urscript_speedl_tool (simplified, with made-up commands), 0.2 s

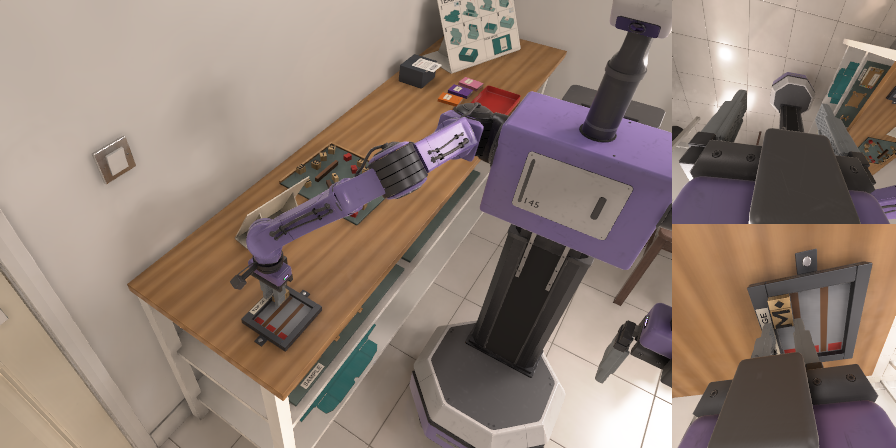R -153 990 741, 0 100 1, 82 0 -58, 27. L 379 563 279, 0 100 0, -82 0 57, 94. Base. Camera 1033, 0 71 71, 100 0 0

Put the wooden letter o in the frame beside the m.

right: speedl(in_tool([0.060, -0.012, -0.115, 0.00, 0.00, -0.24]), a=5)
right: rq_move(181)
left: speedl(in_tool([0.000, 0.000, 0.000, 0.00, 0.00, 0.00]), a=5)
left: rq_move(0)
set_base([0.000, 0.000, 0.00])
